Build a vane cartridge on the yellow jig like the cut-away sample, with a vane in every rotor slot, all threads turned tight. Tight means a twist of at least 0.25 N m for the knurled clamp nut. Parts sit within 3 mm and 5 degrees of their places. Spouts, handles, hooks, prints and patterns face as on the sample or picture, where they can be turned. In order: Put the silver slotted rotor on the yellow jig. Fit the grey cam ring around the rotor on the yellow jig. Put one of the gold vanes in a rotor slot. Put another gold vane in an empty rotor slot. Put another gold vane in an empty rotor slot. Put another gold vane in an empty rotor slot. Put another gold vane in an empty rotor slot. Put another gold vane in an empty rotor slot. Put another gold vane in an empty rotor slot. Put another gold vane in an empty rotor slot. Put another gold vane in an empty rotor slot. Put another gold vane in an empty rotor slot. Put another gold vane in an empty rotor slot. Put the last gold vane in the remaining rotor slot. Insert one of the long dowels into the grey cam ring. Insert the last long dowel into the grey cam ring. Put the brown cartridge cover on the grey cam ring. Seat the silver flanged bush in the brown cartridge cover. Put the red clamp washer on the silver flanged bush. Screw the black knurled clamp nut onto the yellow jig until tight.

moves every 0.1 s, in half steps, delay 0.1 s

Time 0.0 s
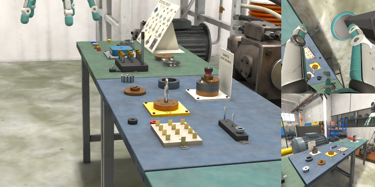C517 R452540533500600500459500591158t500410647i585472647m553573647r447573647l415472647e383410563

hold
B503501500
B510504500
R502500501 B520508500
B530512500
B538516500
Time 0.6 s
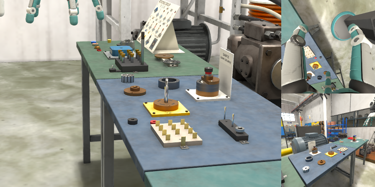C517 R456540537500600500459500591158t500410647i585472647m553573647r447573647l415472647e386410566

B544519500
B548520500
B550520500
B550520500
B548520500
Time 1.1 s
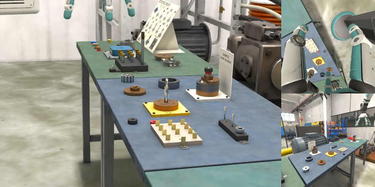C517 R476540558500600500459500591158t500410647i585472647m553573647r447573647l415472647e404410586

B543518499
B537515499
B529512500
B520508501
B510504500
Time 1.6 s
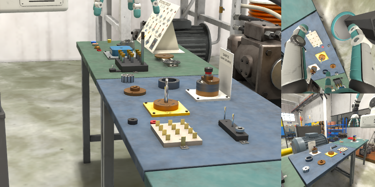C517 R491540574500600500459500591158t500410647i585472647m553573647r447573647l415472647e420410603

hold
hold
hold
hold
hold
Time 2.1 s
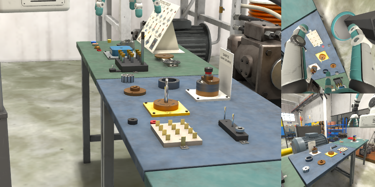C517 R491540575500600500459500591158t500410647i585472647m553573647r447573647l415472647e422410605

hold
hold
hold
hold
Ri505498498l495498498
Ri514496493l486496493
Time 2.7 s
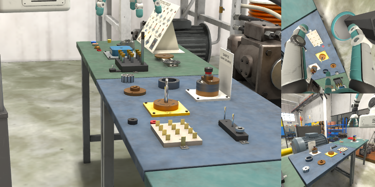C517 R492540575500600500459500591158t500410647i586472647m553573647r447573647l414472647e422410605

Ri518494490l482494490
Ri520494486l480494486
Ri515495489l485495489
Ri510497492l490497492
hold
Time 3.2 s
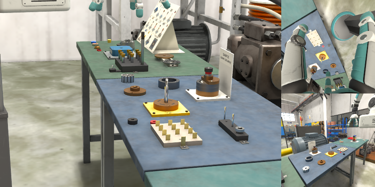C517 R492540575500600500459500591158t500410647i610464632m553573647r447573647l390464632e422410605

hold
R500502504t500502500m499498500r501498500
R503504512t500505500m497496500r503496500
R512510533t500508500m495493500r505493500
R518518554t500510500m494492500r506492500
R525526574t500510500m494492500r506492500
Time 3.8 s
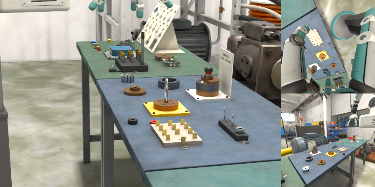C517 R493541579500600500459500591153t500415647i613463629m550568647r450568647l387463629e423410605

R527530588t500508500m494492500r506492500
R528534595t500506500m494491500r506491500
R527536599503498499500t500505500m494491500r506491500
R527536599t500506500m494491500r506491500
R525536598t500507500m493491500r507491500
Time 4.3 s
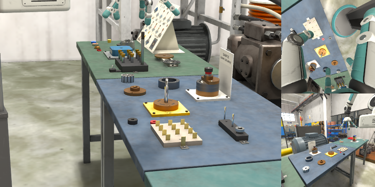C517 R500550602500600499458500591122t500428647i613463629m540555647r460555647l387463629e433411607

R523536597t500508500m493491500r507491500
R520536598501498498500t500508500m494492500r506492500
R518538599t500508500m497496500r503496500
R516538599t500508500m498497500r502497500
R515540596t500508500
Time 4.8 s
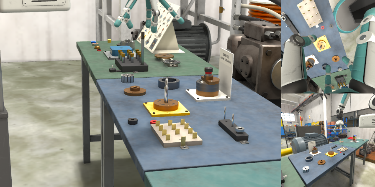C517 R506560630500600499457501590095t500440647i613463629m531543647r469543647l387463629e447416615

R512540597t500504500
R510540596t500502499m498498499r502498499
R508540597502498501500t500507499i498500502m495494499r505494499l502500502
R506542596t500502500i499500500m500500499r500500499l501500500
R504542596i500500499m501501500r499501500l500500499
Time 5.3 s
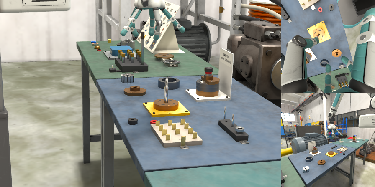C517 R510572657500600499457501590084t500449646i613463629m529540646r471540646l387463629e460424631

R500544596i501500499l499500499
R496544594503498499500
R494544593
R492546593
R488548593
